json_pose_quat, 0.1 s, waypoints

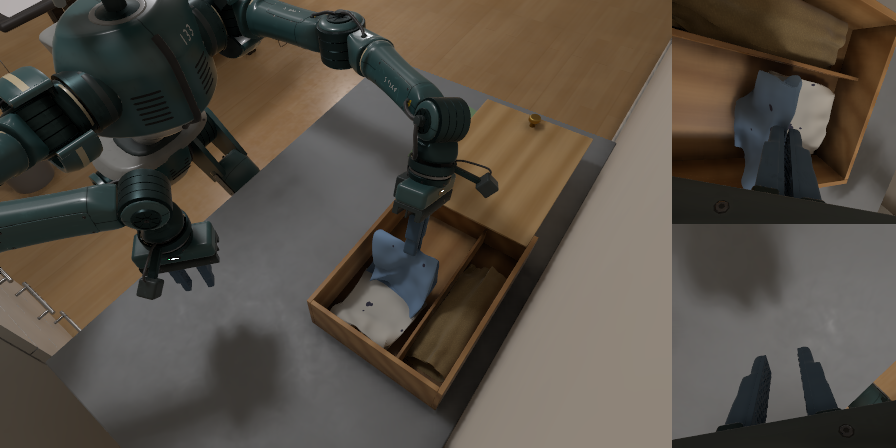R 408 -239 117, 0 1 -100, -67 -75 0, 26. L 656 12 130, 12 -42 -90, 0 -91 42, 3. Base. Camera 833 -355 739, -40 43 -80, 79 62 -6
{"right": {"position": [0.408, -0.239, 0.117], "rotation": [0.003, -0.934, 0.357, 0.002], "gripper": 0.026}, "left": {"position": [0.656, 0.012, 0.130], "rotation": [0.214, 0.975, 0.013, 0.058], "gripper": 0.003}, "base": [0.000, 0.000, 0.000]}

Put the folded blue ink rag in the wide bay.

{"right": {"position": [0.407, -0.239, 0.116], "rotation": [0.002, -0.935, 0.356, 0.001]}, "left": {"position": [0.656, 0.032, 0.117], "rotation": [0.186, 0.981, 0.014, 0.052], "gripper": 0.006}}
